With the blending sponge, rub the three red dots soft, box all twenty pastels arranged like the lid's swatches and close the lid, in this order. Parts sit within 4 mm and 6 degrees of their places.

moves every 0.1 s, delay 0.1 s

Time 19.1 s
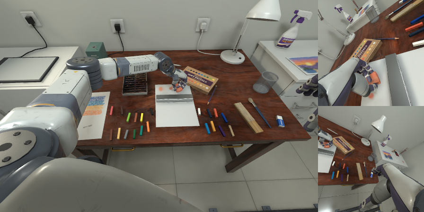C551 R582561300500600500548500588096t515488623i521606624m504606625r487607622l472604602e631531223 L527639397500600500410500457019t515475625i521430626m505451622r488431622l483468572e437572345

L508501510
L499501513
L492501510
L487501503
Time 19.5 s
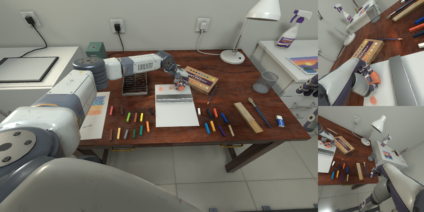C551 R582561300500600500548500588096t515488623i521606624m504606625r487607622l472604602e631531223 L528639401500600500410500457019t515475625i521431626m505452622r488431622l483468572e441573345

L488501495
L492502489
L501502487
L509502490
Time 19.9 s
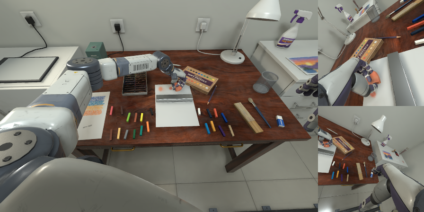C551 R582561300500600500548500588096t515488623i521606624m504606625r487607622l472604602e631531223 L525639399500600501410500457020t515475625i521430626m505451622r488431622l483468572e437573345

L513502496
L513502504
L508501510
L500501513
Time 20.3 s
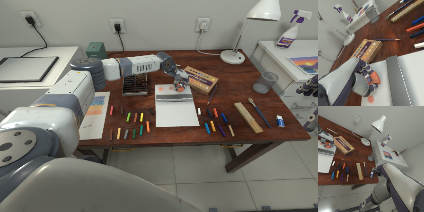C551 R582561300500600500548500588096t515488623i521606624m504606625r487607622l472604602e631531223 L529639398500600500410500457019t515475625i521431626m505452621r488431622l483468572e439573345

L492501510
L487501503
L487501495e485495499
L492502488
